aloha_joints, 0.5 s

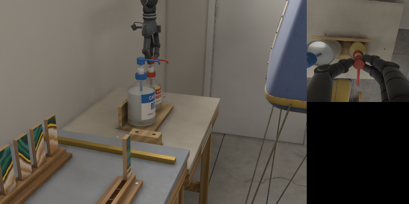R joints 119 31 -124 112 -67 17 -108, 710 -163 265, -1 -3 -100, 8 -100 3, 22, tips 0 -22 175, 15 21 177, -15 23 177. Torso joints 676. Base. Camera 75 1331 667, 36 -86 -36, -92 -38 0
[2.078, 0.542, -2.157, 1.954, -1.166, 0.289, -1.883, 0.14, 0.000, -0.022, 0.175, 0.015, 0.021, 0.177, -0.015, 0.023, 0.177, 0.676, 0.000, 0.000, 0.000]

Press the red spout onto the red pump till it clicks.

[2.081, 0.548, -2.152, 1.962, -1.169, 0.289, -1.881, 0.05, 0.000, -0.013, 0.171, 0.015, 0.014, 0.175, -0.015, 0.015, 0.175, 0.676, 0.000, 0.000, 0.000]
